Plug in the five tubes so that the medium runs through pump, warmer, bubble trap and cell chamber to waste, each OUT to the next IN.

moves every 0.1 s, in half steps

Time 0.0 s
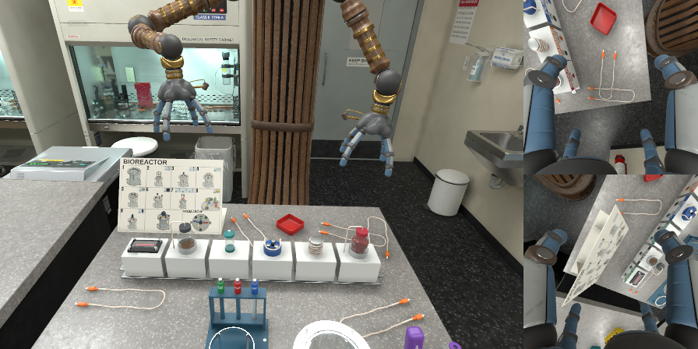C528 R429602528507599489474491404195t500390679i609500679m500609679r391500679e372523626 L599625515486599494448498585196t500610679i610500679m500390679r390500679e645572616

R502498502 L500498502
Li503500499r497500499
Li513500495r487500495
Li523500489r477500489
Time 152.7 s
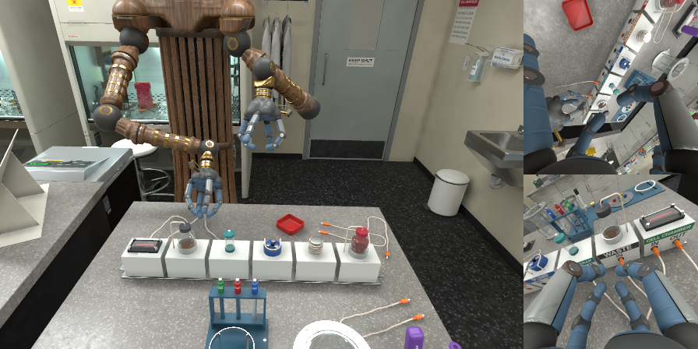C528 R447670494501553415462579549030t500475679i525500679m500525679r475500679e346602557 L502611503497588453595488471035t500528662i646500658m500473662r354500657e557602609

R434472530492518468500
R434472530492518468500
R432474530494518470500 L498496502500500498500
R430472532494516470500
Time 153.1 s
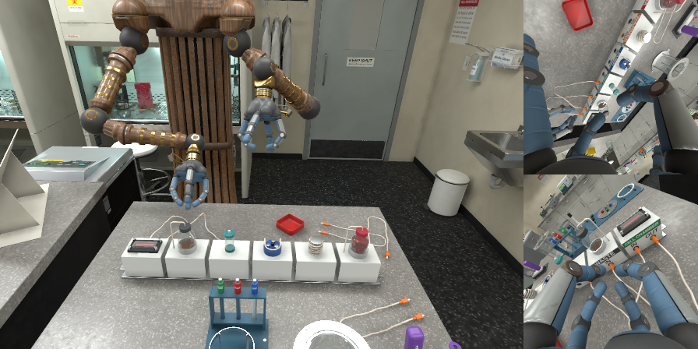C528 R434664499502549413485586549030t500475679i525500679m500525679r475500679e329607564 L502611503497588453595488471035t500528662i646500658m500473662r354500657e557602609

R428470535494516468500
R426468535494516468500
R424468535496516470500
R430472532496514474500
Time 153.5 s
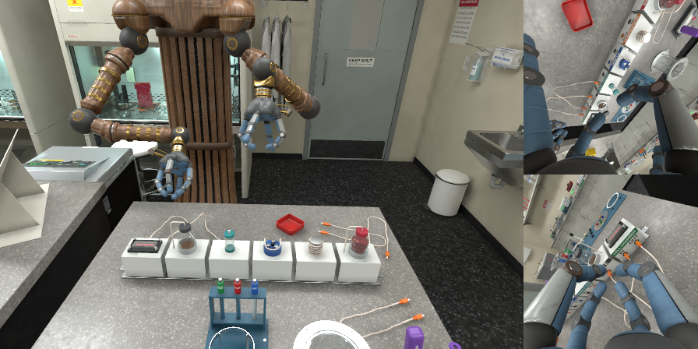C528 R417657507504546411515588546030t500475679i525500679m500525679r475500679e311611575 L502611503497588453595487471035t500528662i646500658m500473662r354500657e557602608

R438474528497510480500
R451480523497506488500 L498500502
R463486516498506492500
R477492509 L498498502
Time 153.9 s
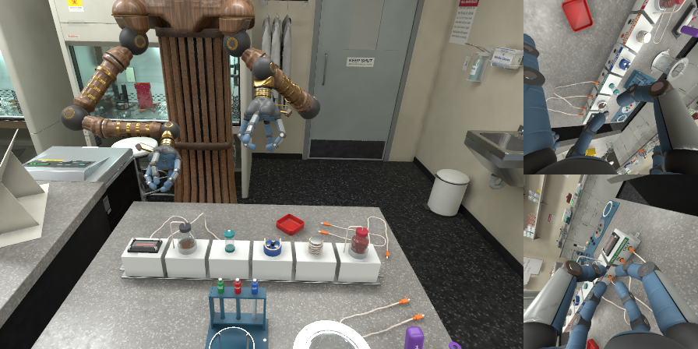C528 R406652512504544410527586543030t500475679i525500679m500525679r475500679e300610582 L502611503498588453595487471035t500528662i646500658m500473662r354500657e557602609

R490496505500502498500
hold
R498498502
hold
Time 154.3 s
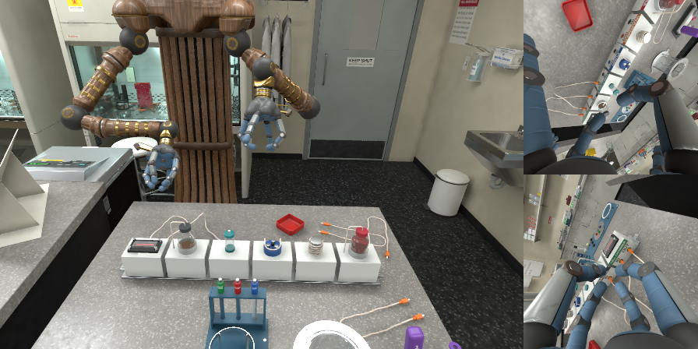C528 R405652513504544410528586543030t500475679i525500679m500525679r475500679e299610582 L502611503498588453595487471035t500528662i646500658m500473662r354500657e557602609

B500502500
B500507500
B500514500
B500522500
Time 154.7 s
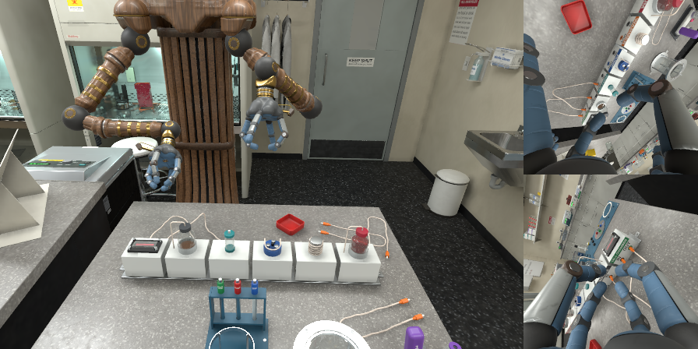C528 R408652513504544410528586543030t500475679i525500679m500525679r475500679e302610582 L506611503498588453595487471035t500528662i646500658m500473662r354500657e560602608

B500529500
B500535500
B500540500
B500545500
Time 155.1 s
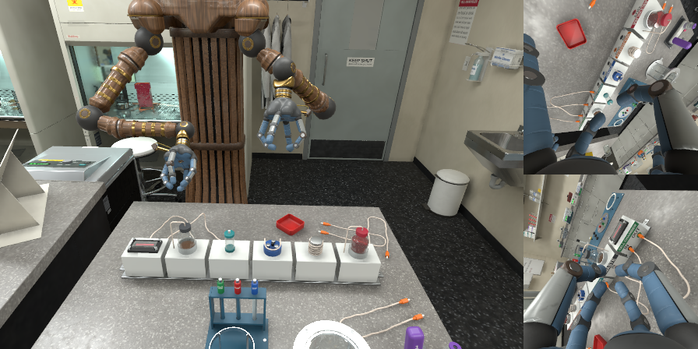C528 R425652512504544410528586543030t500475679i525500679m500525679r475500679e317610582 L523611503498588453595487471035t500528662i646500658m500473662r354500657e575602608

B500549500
B500553500
B500557500
B500559500
